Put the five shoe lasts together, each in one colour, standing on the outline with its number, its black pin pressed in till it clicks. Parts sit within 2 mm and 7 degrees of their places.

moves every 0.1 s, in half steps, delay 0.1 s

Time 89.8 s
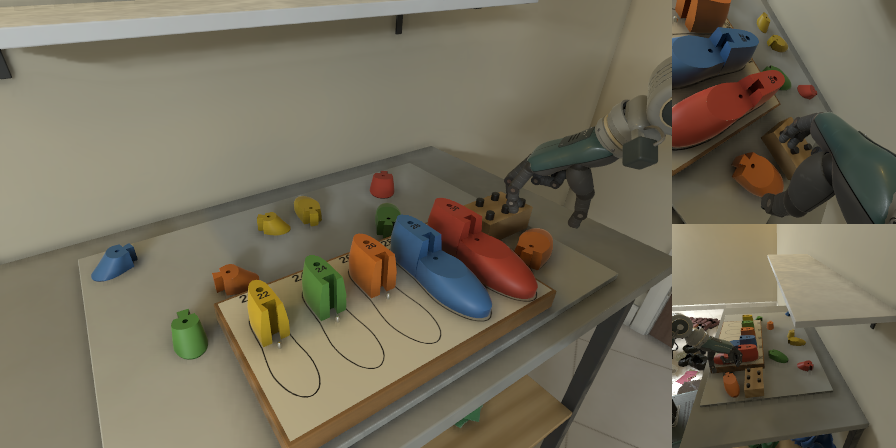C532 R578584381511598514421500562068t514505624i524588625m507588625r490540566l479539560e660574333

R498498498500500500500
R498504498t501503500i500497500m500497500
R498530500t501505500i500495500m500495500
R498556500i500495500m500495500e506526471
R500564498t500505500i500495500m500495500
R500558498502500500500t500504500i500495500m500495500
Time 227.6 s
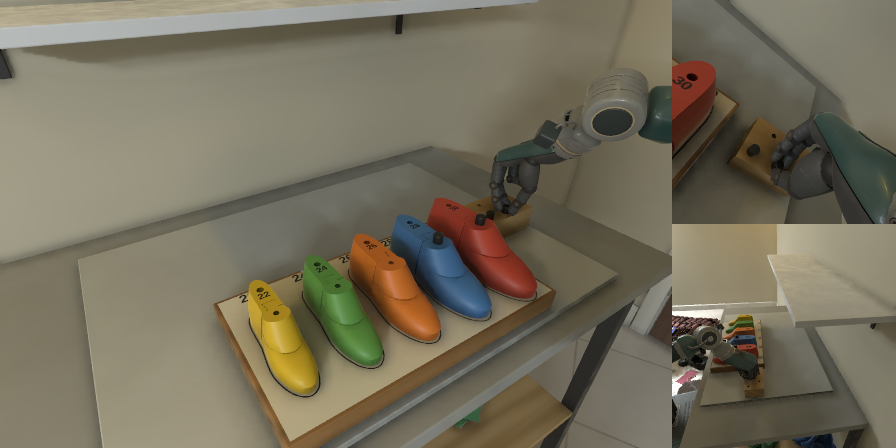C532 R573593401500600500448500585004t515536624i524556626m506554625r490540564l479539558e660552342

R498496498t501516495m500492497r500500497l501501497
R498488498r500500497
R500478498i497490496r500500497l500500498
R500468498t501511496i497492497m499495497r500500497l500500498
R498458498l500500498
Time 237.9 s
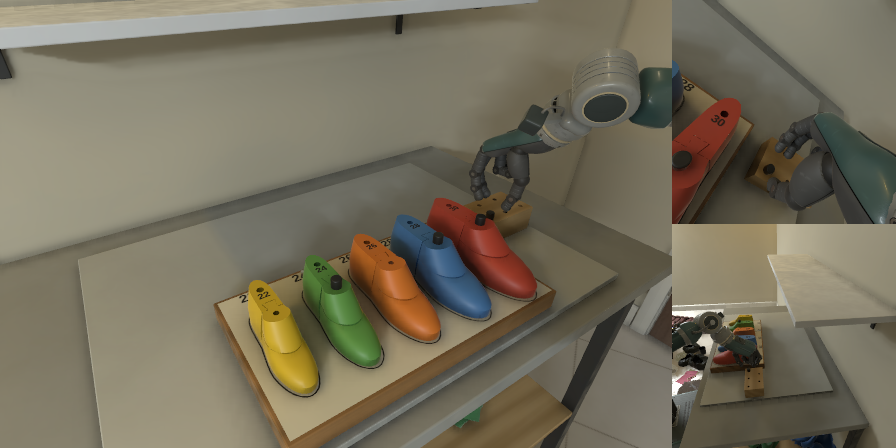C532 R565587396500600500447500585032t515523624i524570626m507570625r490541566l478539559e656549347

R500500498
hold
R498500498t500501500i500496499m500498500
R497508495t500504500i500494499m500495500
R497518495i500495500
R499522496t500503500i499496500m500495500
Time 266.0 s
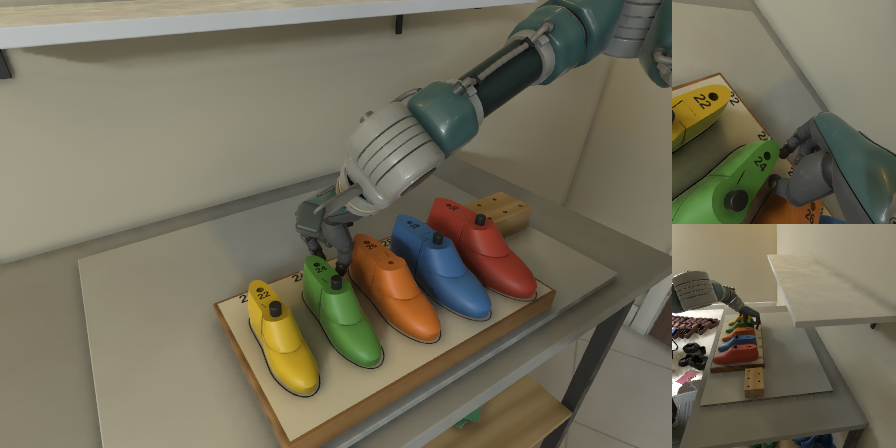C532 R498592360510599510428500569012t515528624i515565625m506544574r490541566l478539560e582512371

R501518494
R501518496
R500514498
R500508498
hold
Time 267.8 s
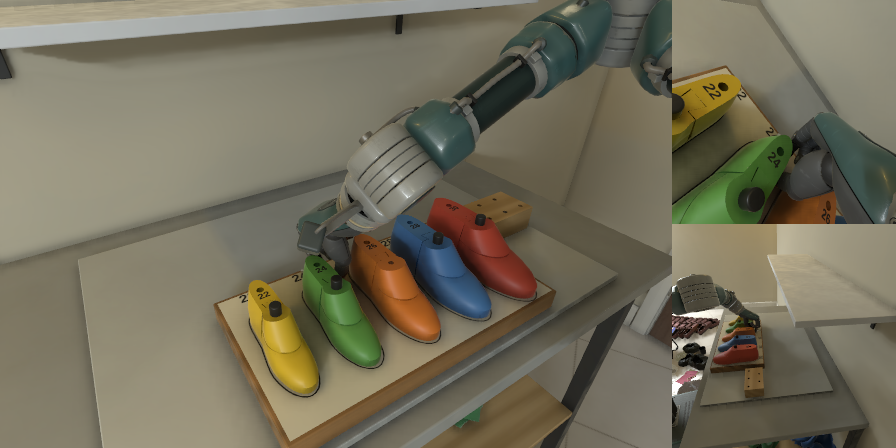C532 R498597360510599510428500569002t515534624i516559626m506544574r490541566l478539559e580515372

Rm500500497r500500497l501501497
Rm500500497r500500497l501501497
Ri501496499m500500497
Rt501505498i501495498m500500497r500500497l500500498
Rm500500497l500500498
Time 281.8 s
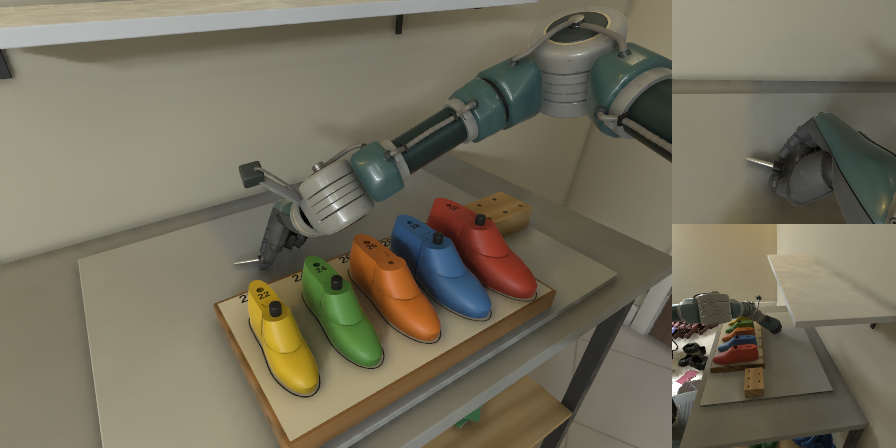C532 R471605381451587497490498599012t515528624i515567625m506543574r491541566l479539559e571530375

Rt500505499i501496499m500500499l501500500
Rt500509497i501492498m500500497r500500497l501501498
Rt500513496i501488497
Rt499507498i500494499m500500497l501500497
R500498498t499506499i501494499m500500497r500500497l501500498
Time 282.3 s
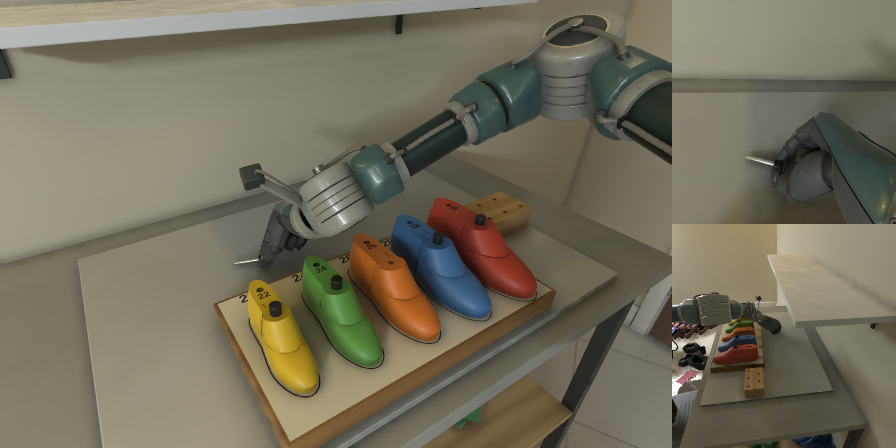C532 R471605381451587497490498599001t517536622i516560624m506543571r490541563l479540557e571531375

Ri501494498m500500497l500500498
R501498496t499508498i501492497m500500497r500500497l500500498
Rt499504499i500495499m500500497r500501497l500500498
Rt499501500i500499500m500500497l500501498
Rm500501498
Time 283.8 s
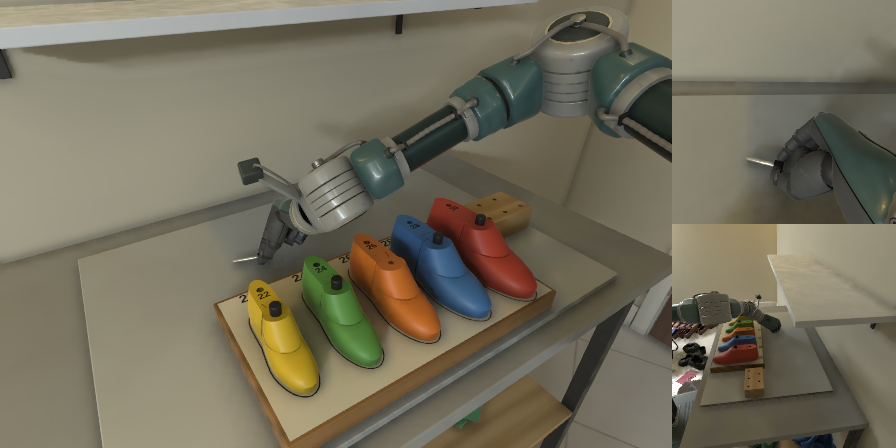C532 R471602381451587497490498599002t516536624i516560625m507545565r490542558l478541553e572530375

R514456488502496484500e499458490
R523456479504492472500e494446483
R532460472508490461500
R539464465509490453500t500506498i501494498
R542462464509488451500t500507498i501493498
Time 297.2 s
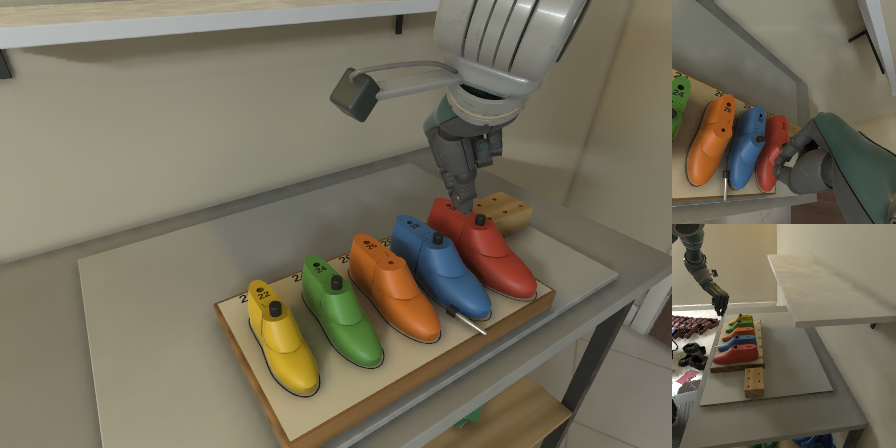C532 R534558343528596503488500599000t515541624i517553626m506543568r490541561l478540555e571464363

hold
hold
R494502501498494500500t500502499i500498499
R487506506498484502500t500491500i499509501m500500502r500499502l501500501
R480514513493472503500t500475501i498524501m500500505r500500502l500500502
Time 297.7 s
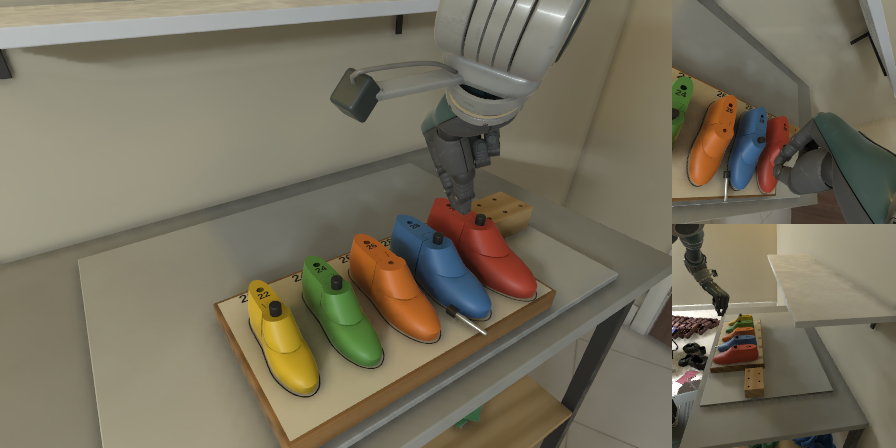C532 R533558343528596503485501599000t515541624i517553626m506543568r490541561l478540555e572464364

R475522517492462503500t500468500i498531500m500500506r500500502l500500503
R475528519491454505500m500500503r500500502l500500502e550546533
R475528517489450505500m500500502r500500502e566568544
R482528516489448505500t500496500r500500502l500500501e577572539
R486528514491448505500t500499500e581568530
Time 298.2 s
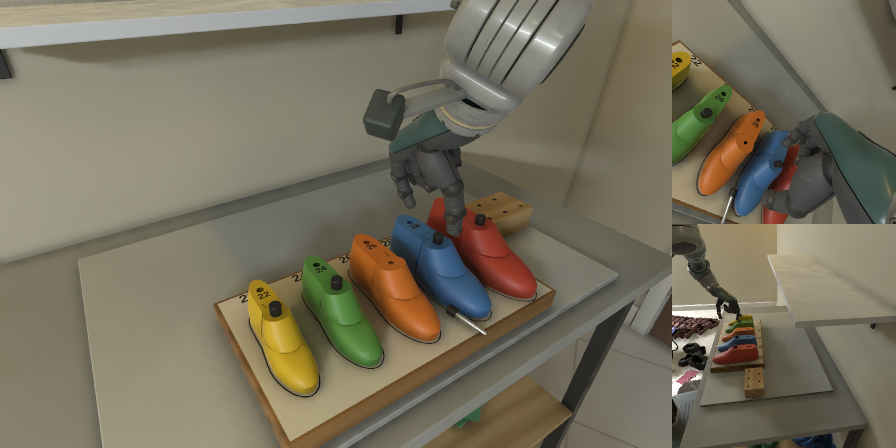C532 R527565348523597504448508585041t515509624i515585626m507543574r490541564l478540558e583474371

R493528507491448505500r500499501e582564520
R498526502491448505500t500501500i500499499r500499501l501499501e589562515
R504524499491448505500e586560504
R511524495493448505500i500499500e589558499
R516524490493448507500e588552491
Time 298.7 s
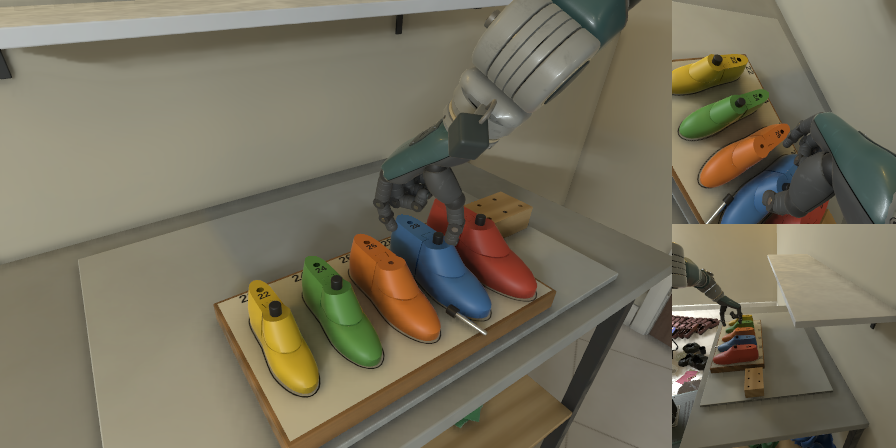C532 R526573350516598506414511550040t515509624i515584625m507543575r490540566l479539560e604491375

R520524485493448507500e585548484
R525522481493448505500e578544479
R529520478493450505500e574534476
R530518476495454505500e564532475
R528518476495456505500
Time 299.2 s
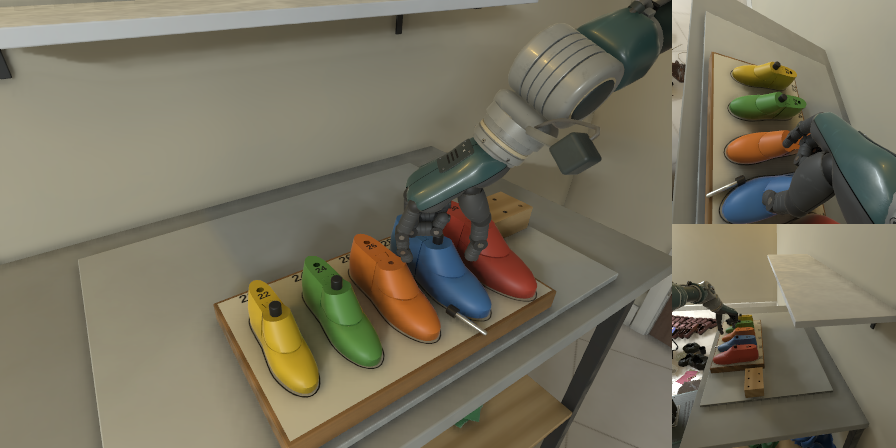C532 R532578346508600505400507504040t515509624i515584626m507543575r490540566l479539560e624502371

R528518476495458505500
R525516477495462503500e539516481
R525516477495466503500
R524514477493468503500
R521512479495468503500
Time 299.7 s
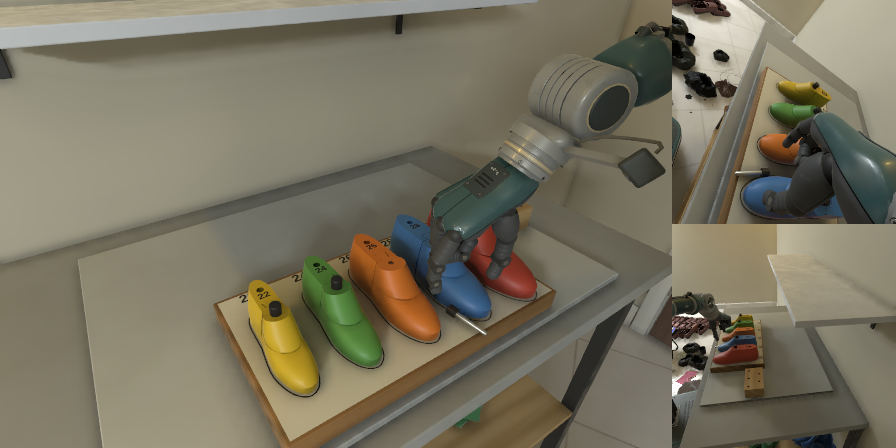C532 R539583340502600503405502469040t515509624i515584626m507543575r490540566l479539560e635507366

R519512482496472501500
R514512486496478501500
R510508489498486500500
R505504493500494500500
hold
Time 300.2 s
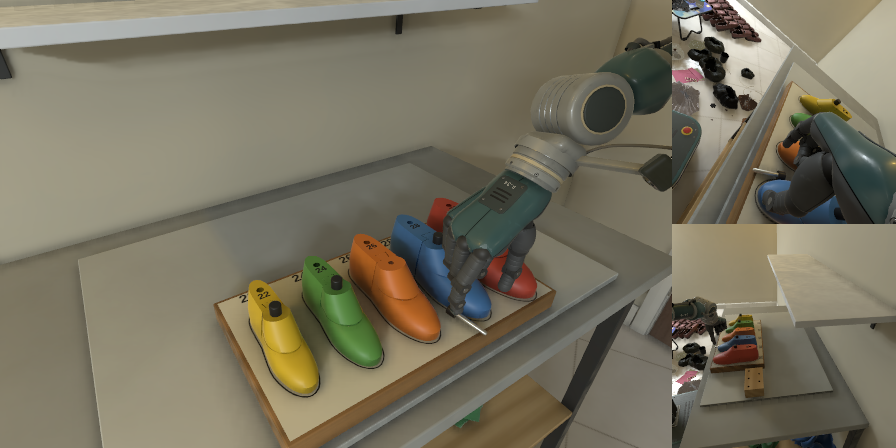C532 R542586337500600500413500451040t515509624i515584626m507543575r490540566l479539560e637508364

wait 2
Ri500501500
Rt500495501i500507501
Rt500488501i500514500
Rt500483499i500517498
Rt500485498i500513497
hold
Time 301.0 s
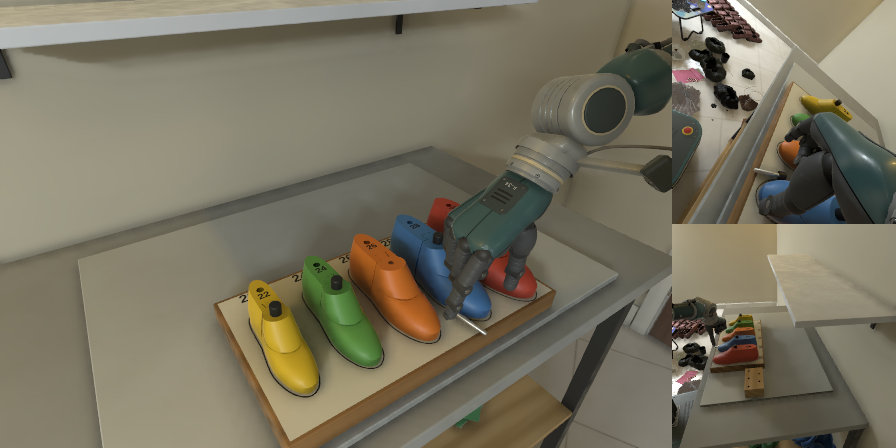C532 R543586337500600500413500451059t515497625i515598626m507543575r490540566l479539560e637508364

hold
hold
hold
Rt500504501i500488502
Rt500510501i500483499
Rt500514501i500484494
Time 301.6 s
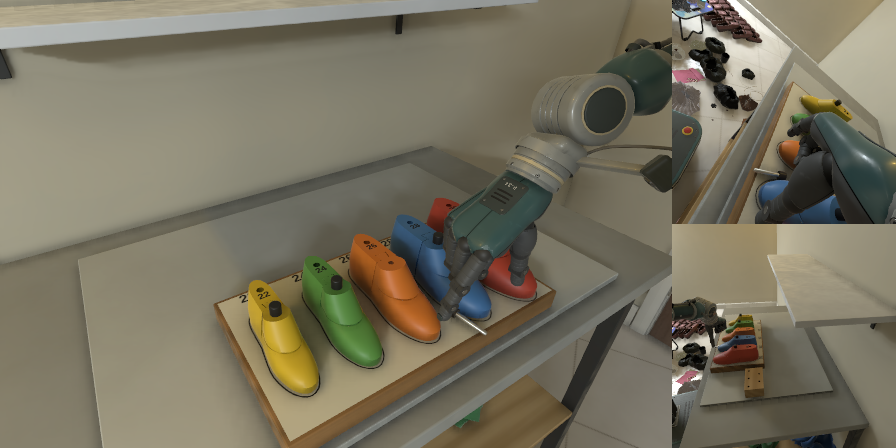C532 R543586337500600500413500451069t515489623i515602624m507543575r490540566l479539560e637508364

Rt500512498i500487486
Rt500510493i501489486
Rt501511485i502489490
Rt501510485i502490496
Rt501511489i501491499
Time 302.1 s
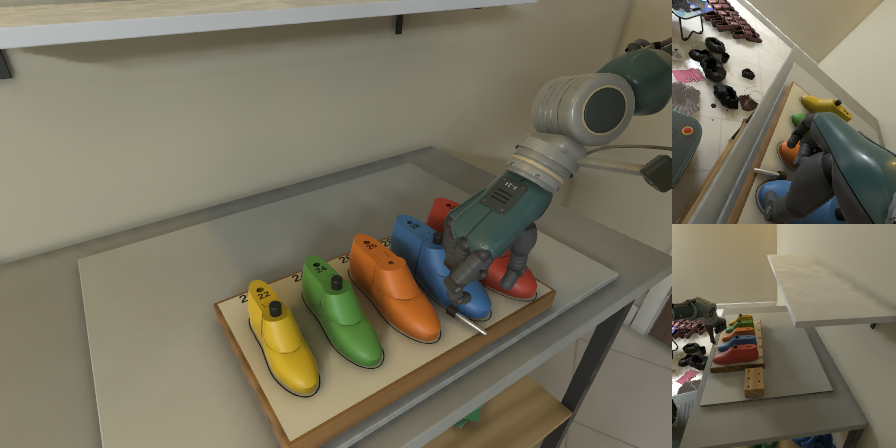C532 R543586337500600500413500451035t516510617i516576609m507543575r490540566l479539560e637508364

Rt501511495i500495500
Rt501510498i500495500
Rt500506500i500499500
Rt499498500i500498499m500500498r500500498l500500498
Rt500498500i500498500m500501500r500501500l501500500
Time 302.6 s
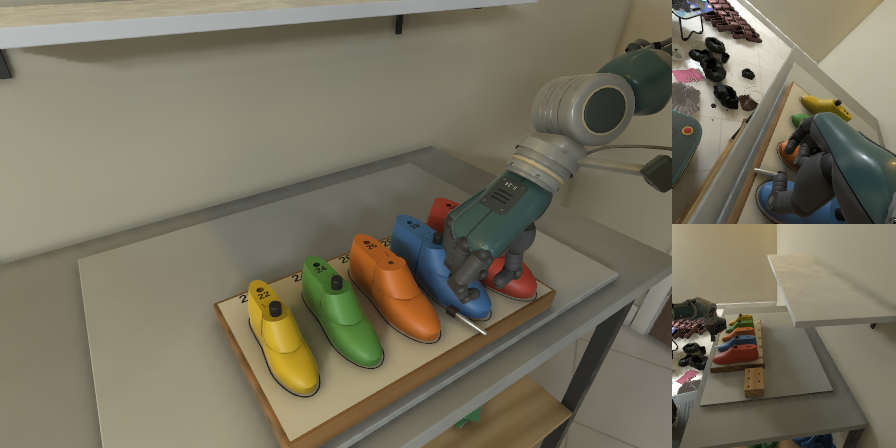C532 R543586337500600500413500451014t517525606i517566608m507543575r490540566l479539560e637508364

Rt501502500r500500501l500500501
Rm500500501r500500501l500500501
Rt501504500
Rt500501500i500499500
Rt500501499i501498499m500500497r500500498l500500498
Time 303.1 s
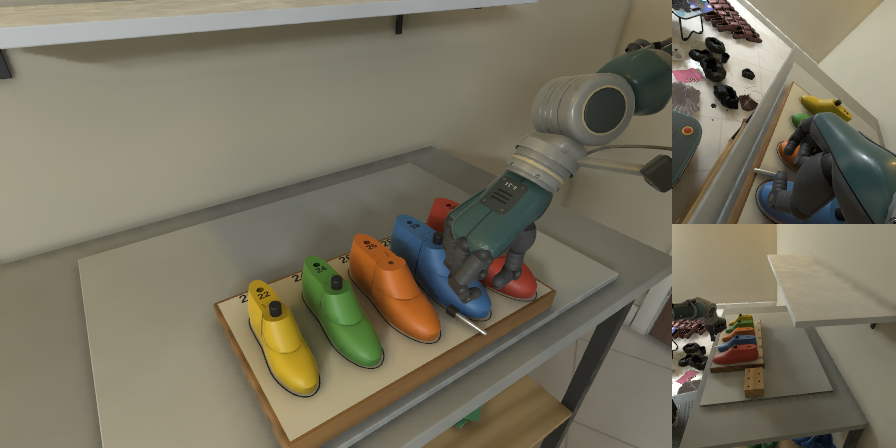C532 R543586337500600500413500451012t518527606i518564608m507543574r490540566l479539560e637508364

Rt500501500i500500499m499500500r499500500l501500500
Rt500502499i500498499m500500499r500500499l500500499
Rt500501501i499501501m500500502r500500501l500500501
Rm500500501
hold
R498510498500502500500
R496534497500510500500
R497548495500512500500
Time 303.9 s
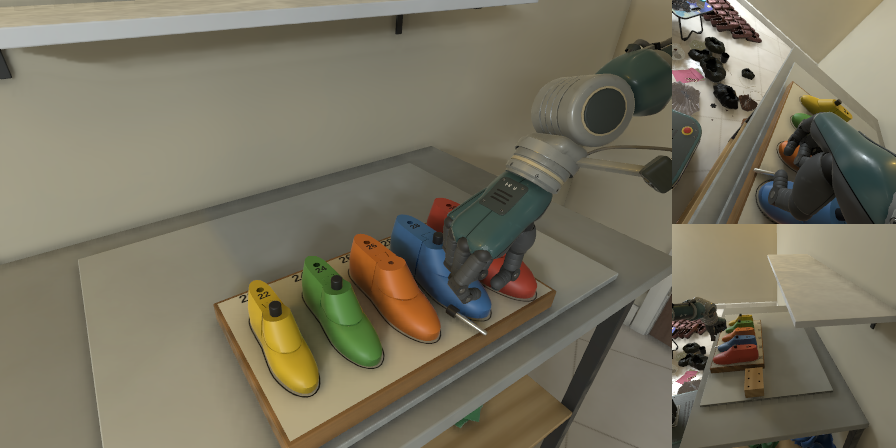C532 R542587337500600499412499452010t517529607i518564608m506543574r490540566l479539560e637509365

R497546493e491520505
R499536496e495518503
R501526496502500500500e500516500
R501514496
R501506496
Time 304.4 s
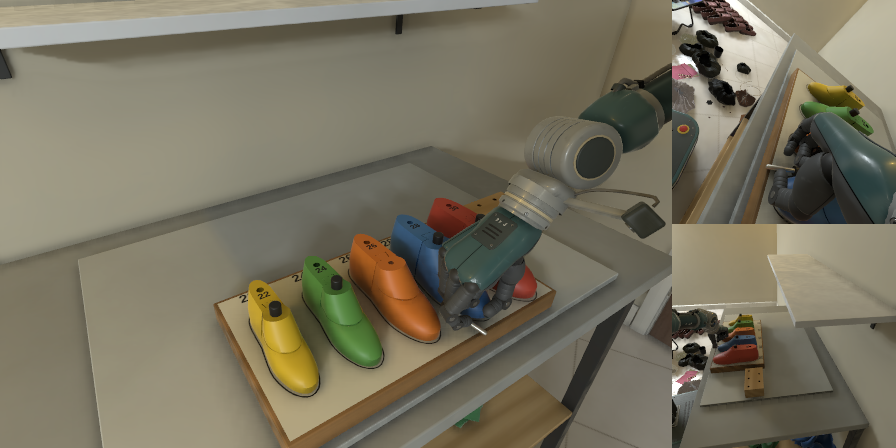C532 R542597337500600499410499456010t517529607i518564608m506543574r490540566l479539560e634513366

hold
hold
R498504498
R496510497
R497510495500502500500
R499508496
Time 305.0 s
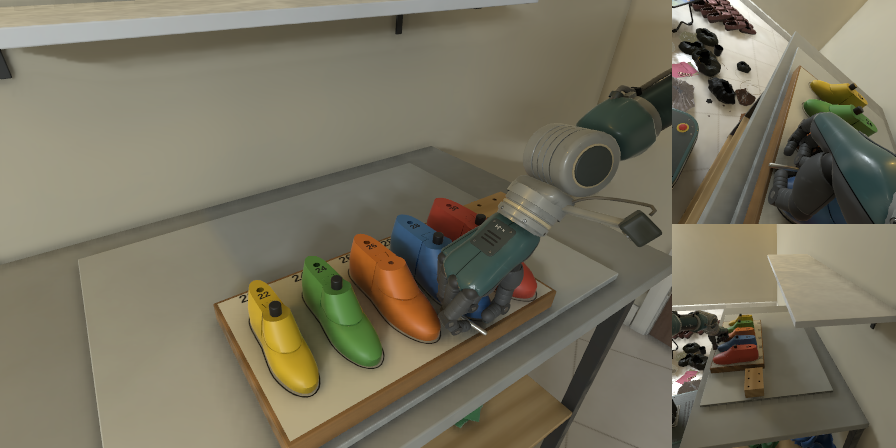C532 R542599337500600500410499456010t517529607i518564608m506543574r490540566l479539560e633514367

hold
hold
hold
R497500495
R493500493
R491500493
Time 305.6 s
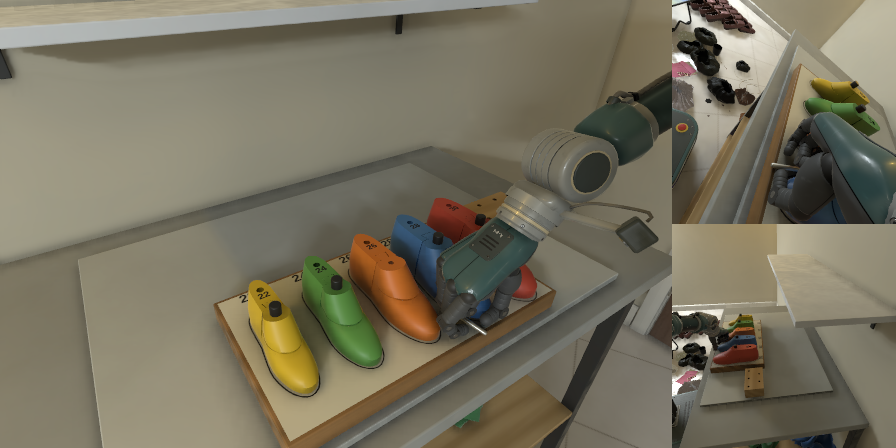C532 R541600336500600500410499457010t518529607i518564608m506543574r490540566l479539560e632514367

hold
R497500495t500501499
R499502496
hold
hold
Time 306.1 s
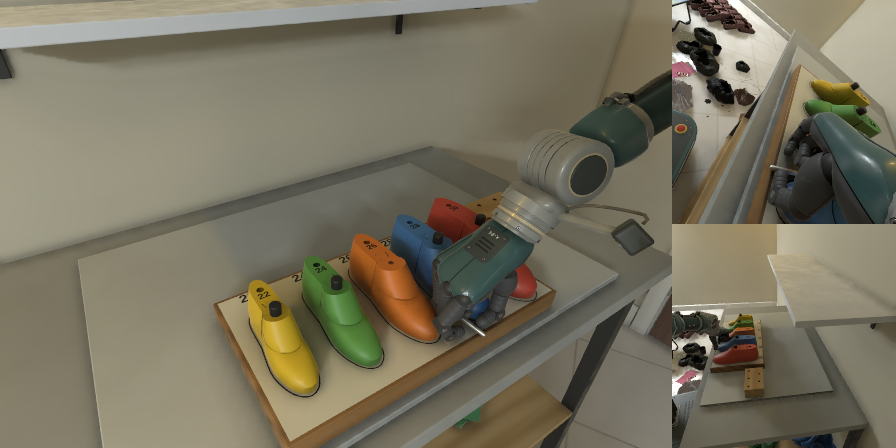C532 R540600336499600500410499457010t518529606i518564608m506543574r490540566l479539560e631515368

Rt499503500i500497500
Rt500505500i501495500
Ri501495500
Ri501495500
Ri500495500
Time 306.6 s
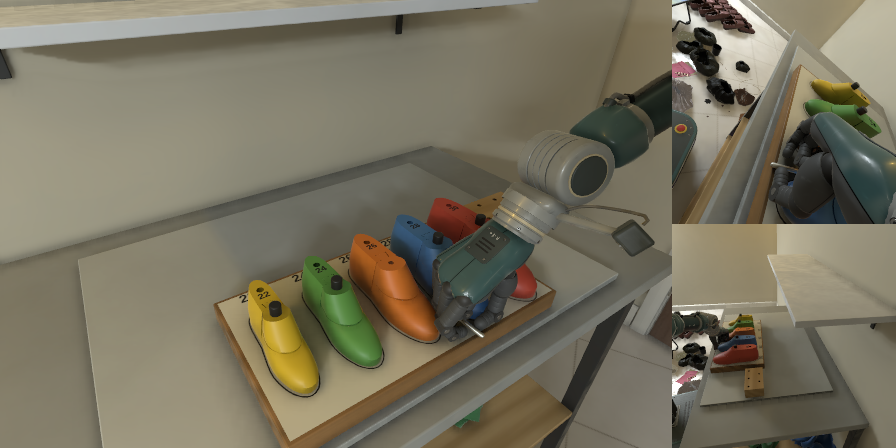C532 R540600336499600500410499457004t518533606i518560608m506543574r490540566l479539560e631515368

Rt499502500i500495500
Rt499503500i500495500
Rt499504500i501495500
hold
Rt499500499i500499499
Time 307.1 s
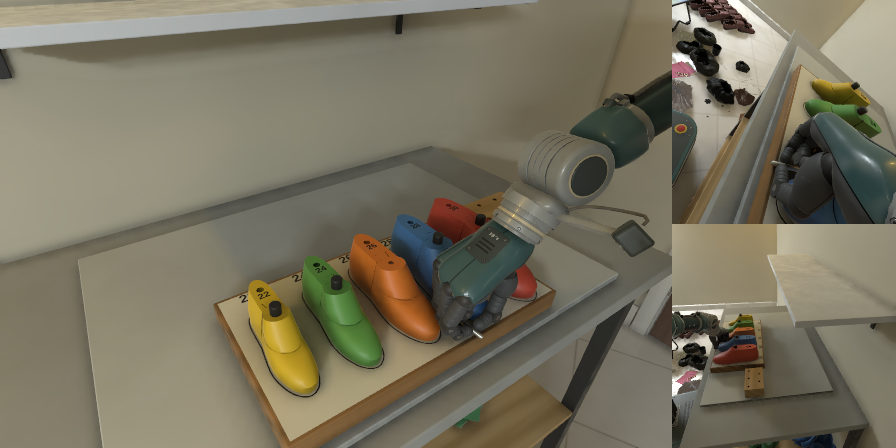C532 R540601336499600500410499457000t518535607i519553609m506543574r490540566l479539560e631515368

Rt499503497i500497497m500500498r500500498l500500498
Rt500503497m500500497r500500497l501500497
Rt500505498i501496498m500500497r500500497
Rm500500497r500500497l501501497
Rt499503499i500497499m500500497r500500497
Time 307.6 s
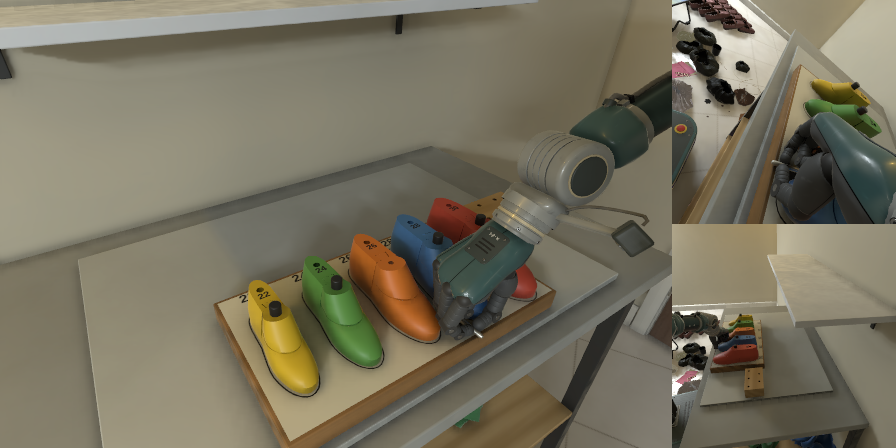C532 R540601336499600500410499457000t518535606i519552608m506543571r490540563l479539557e631515368

Rt499502499m500500497
Rr500501498l500501499
Rt500504499i501496498m500501498
R498498498t500505498m500501498l500501499
R498494498i501496497r500501498l500500498
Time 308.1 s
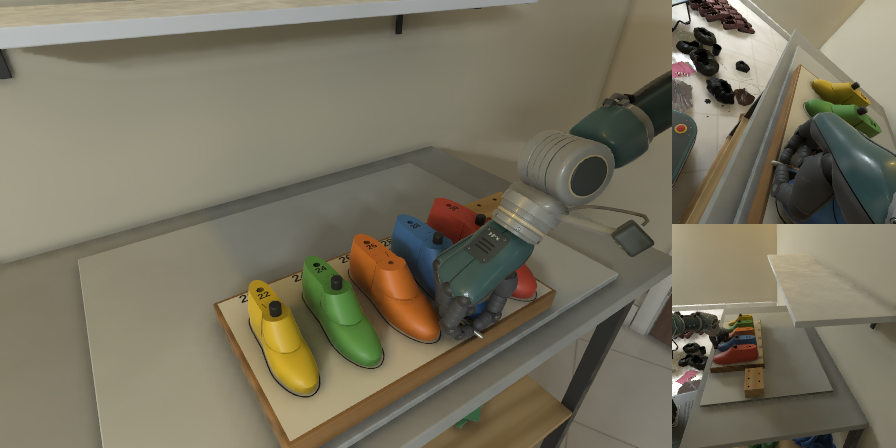C532 R540601336499600500410499457000t518535607i519552608m506544567r490541560l479541554e631515368

R498490498m500500498
R501488496l500500499
Rt499503499i500496498
Ri500497498m500500501r500500501l500500501
Rm500500502
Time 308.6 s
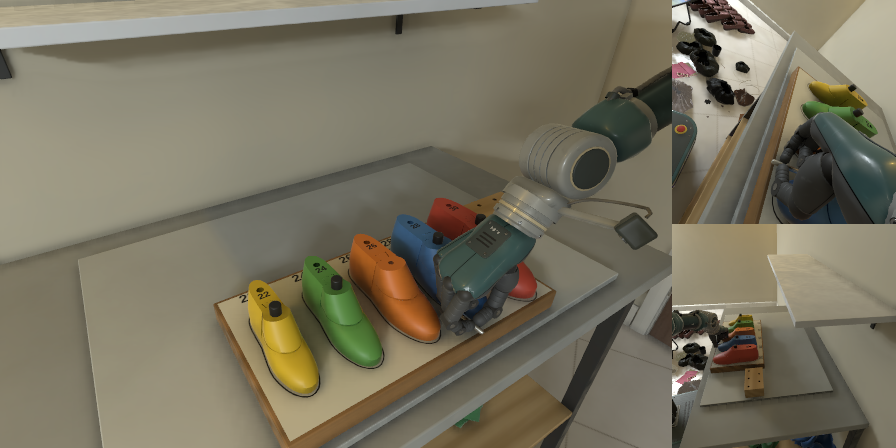C532 R540599336500600500410499457000t518536606i519552609m506544565r490542558l478541553e632514367

R498500498r500500502l501499502
R498498498t500502499m500500502
R499492496
R497484493
R497474495
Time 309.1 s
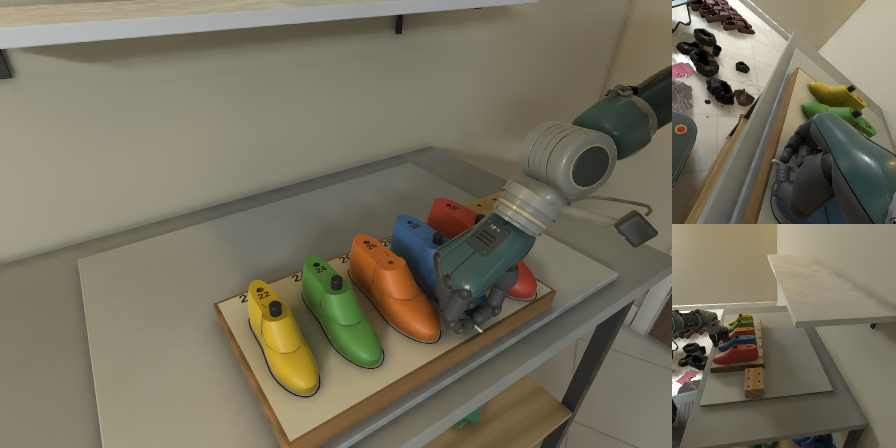C532 R540598336500600500410499457000t518536606i519552609m507544567r490541560l479540555e632514367

R496468499
R499464504500504500500
R505464509500508500500
R514464514500514500500
R523466522500522500500
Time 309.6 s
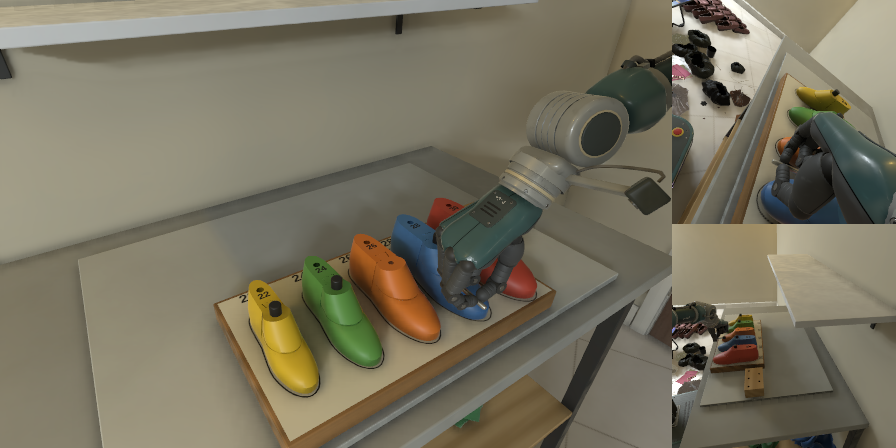C532 R540589338499600500408499461000t518536606i519552609m507544568r490541560l479540555e636512365

R531474537498534500500
R537478550498544500500
R541482554500548498500
R540484556500550498500
R538486558500552500500
